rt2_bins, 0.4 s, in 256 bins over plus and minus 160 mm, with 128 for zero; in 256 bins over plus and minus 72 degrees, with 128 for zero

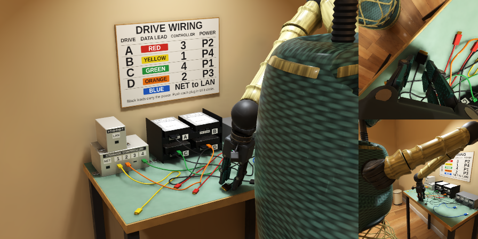R 480 -71 28, 23 5 -97, 88 40 23, 31. Base. Camera -493 692 619, 82 -49 -30, -52 -85 -3

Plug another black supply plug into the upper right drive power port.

0 128 128 126 128 128 129 211 128 128 128
